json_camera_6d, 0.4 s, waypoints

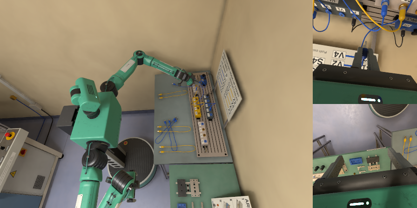R -115 439 844, 12 54 83, 0 -84 55, 110. L 369 -183 1397, 87 28 41, 1 -83 55, 13. Base. Camera 1298, -12 -55 -83
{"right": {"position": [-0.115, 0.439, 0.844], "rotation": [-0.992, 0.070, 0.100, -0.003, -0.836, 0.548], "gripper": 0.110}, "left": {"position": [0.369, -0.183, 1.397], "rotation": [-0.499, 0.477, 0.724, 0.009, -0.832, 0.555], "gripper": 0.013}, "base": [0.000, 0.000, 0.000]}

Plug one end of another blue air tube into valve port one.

{"right": {"position": [-0.115, 0.439, 0.844], "rotation": [-0.993, 0.068, 0.098, -0.003, -0.834, 0.551], "gripper": 0.110}, "left": {"position": [0.435, -0.101, 1.394], "rotation": [-0.513, 0.473, 0.717, 0.000, -0.835, 0.551], "gripper": 0.000}, "base": [0.000, 0.000, 0.000]}
